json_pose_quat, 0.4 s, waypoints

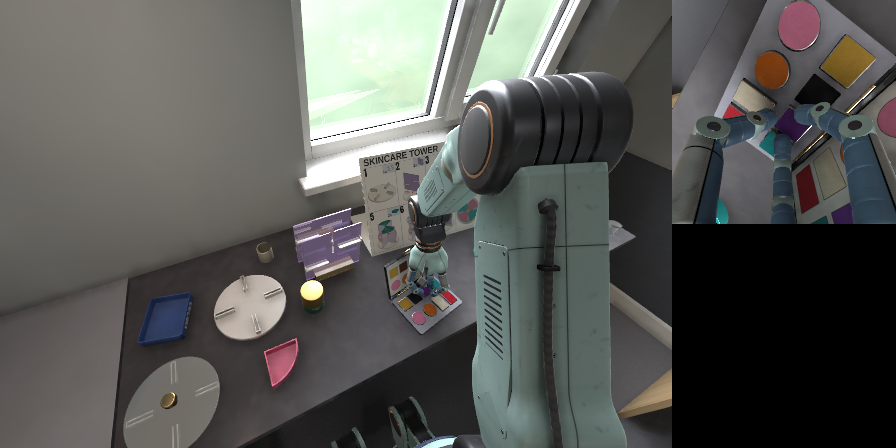R 306 -211 30, -26 -8 -96, 94 21 -27, 22, tips 0 -16 146, 19 9 146, -18 9 147. Base. Camera 54 176 669, 64 -29 -71, -41 -91 0
{"arm": {"position": [0.306, -0.211, 0.030], "rotation": [0.079, -0.617, -0.775, 0.113], "gripper": 0.022, "thumb": [0.000, -0.016, 0.146], "index": [0.019, 0.009, 0.146], "middle": [-0.018, 0.009, 0.147]}, "base": [0.000, 0.000, 0.000]}

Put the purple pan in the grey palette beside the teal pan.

{"arm": {"rotation": [0.077, -0.614, -0.777, 0.116], "gripper": 0.030, "thumb": [0.000, -0.025, 0.147], "index": [0.022, 0.012, 0.146], "middle": [-0.021, 0.012, 0.147]}, "base": [-0.001, 0.000, 0.000]}
